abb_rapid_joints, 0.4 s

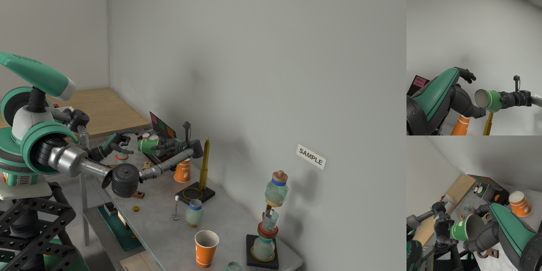R joints 82 53 -61 68 141 -93 9, 516 -211 993, -73 62 -29, 69 68 -26, 65, tips 15 7 125, 24 87 126, 7 87 126, -10 41 63, -21 40 57. L joints 74 17 -103 118 -61 -92 146, 437 -133 991, 71 -70 3, -48 -52 -71, 75, tips 15 -2 125, 24 -92 125, 7 -92 126, -10 -40 66, -22 -39 59. Torso joints 174. Base. Camera -205 -1459 1795, 55 70 -45, 81 -57 10
T_ROB_R: MoveAbsJ [82.2,53.5,-60.7,68.0,141.2,-92.6,8.9], vmax, fine, tool0;
T_ROB_R: g_MoveTo 64.9;
T_ROB_R: Set_thumb [15.2,6.8,125.0];
T_ROB_R: Set_index [23.7,86.5,125.5];
T_ROB_R: Set_middle [6.6,86.8,125.5];
T_ROB_R: Set_ring [-9.6,40.9,62.6];
T_ROB_R: Set_little [-21.5,39.5,56.6];
T_ROB_L: MoveAbsJ [74.0,16.5,-102.9,118.0,-60.9,-92.0,146.1], vmax, fine, tool0;
T_ROB_L: g_MoveTo 75.3;
T_ROB_L: Set_thumb [14.7,-1.8,124.7];
T_ROB_L: Set_index [23.7,-92.3,125.5];
T_ROB_L: Set_middle [6.7,-91.9,125.7];
T_ROB_L: Set_ring [-10.1,-40.0,65.8];
T_ROB_L: Set_little [-21.5,-39.1,59.2];
Set_torso [173.7];
Set_base [0.0,0.0,0.0];

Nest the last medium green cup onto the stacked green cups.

T_ROB_R: MoveAbsJ [82.3,53.4,-60.6,68.0,141.4,-92.6,9.3], vmax, fine, tool0;
T_ROB_R: g_MoveTo 50.0;
T_ROB_R: Set_thumb [15.5,9.7,125.2];
T_ROB_R: Set_middle [6.6,84.6,125.2];
T_ROB_R: Set_ring [-9.7,40.6,62.9];
T_ROB_R: Set_little [-21.1,39.5,57.4];
T_ROB_L: MoveAbsJ [74.0,16.6,-102.9,118.0,-60.8,-91.9,146.2], vmax, fine, tool0;
T_ROB_L: g_MoveTo 75.4;
T_ROB_L: Set_thumb [14.7,-1.7,124.7];
T_ROB_L: Set_index [23.7,-92.5,125.5];
T_ROB_L: Set_middle [6.8,-92.1,125.7];
T_ROB_L: Set_ring [-10.1,-39.9,65.8];
T_ROB_L: Set_little [-21.0,-39.2,58.7];
